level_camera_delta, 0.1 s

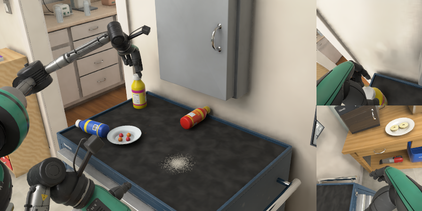R -70 532 565, 47 57 67, 55 41 -73, 96, tips 15 -12 123, 21 106 124, 4 106 125, -13 107 122, -28 104 102. L -105 508 1292, 24 97 0, -2 0 -100, 32, tips 15 -14 124, 15 -79 125, 6 -44 74, -10 -40 66, -21 -39 60. Camera 663, -3 46 89, 100 7 0

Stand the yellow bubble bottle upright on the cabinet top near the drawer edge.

R500500500 L497504499500500497499t500500500i500500500m500500500r500500500l500500500
